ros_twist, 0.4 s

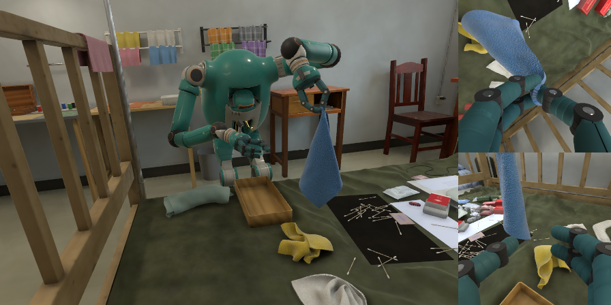R 594 -68 290, 83 51 -21, 52 -85 1, 36, tips 0 -27 145, 12 26 146, -12 26 146. L 716 86 447, 57 15 -81, 51 70 49, 0, tips 0 6 145, 12 -1 146, -12 -1 146. Base. Camera 1448 -365 597, -93 19 -32, 22 97 -6

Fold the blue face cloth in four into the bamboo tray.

right_twist: {linear: {x: 0.000, y: 0.000, z: 0.000}, angular: {x: 0.00, y: 0.00, z: 0.00}}
right_gripper: {position: 0.037}
right_thumb: {thumb_x: 0.000, thumb_y: 0.000, thumb_z: 0.000}
right_index: {index_x: 0.000, index_y: 0.000, index_z: 0.000}
right_middle: {middle_x: 0.000, middle_y: 0.000, middle_z: 0.000}
left_twist: {linear: {x: 0.005, y: -0.002, z: -0.001}, angular: {x: -0.51, y: 0.03, z: 0.46}}
left_gripper: {position: 0.000}
left_thumb: {thumb_x: 0.000, thumb_y: 0.000, thumb_z: 0.000}
left_index: {index_x: 0.000, index_y: 0.000, index_z: 0.000}
left_middle: {middle_x: 0.000, middle_y: 0.000, middle_z: 0.000}
cmd_vel: {linear: {x: 0.000, y: 0.000}, angular: {z: 0.000}}
